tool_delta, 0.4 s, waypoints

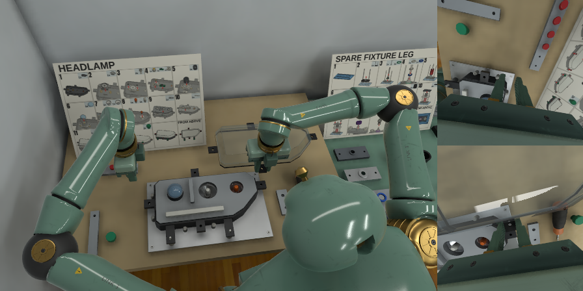R 162 820 498, 0 100 1, 99 0 13, 24. L -207 791 454, 0 100 -1, -12 1 99, 22. Base. Camera 902, 3 82 57, 100 -4 0

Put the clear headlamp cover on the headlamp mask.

R388421467500500499477 L574567520499501502500
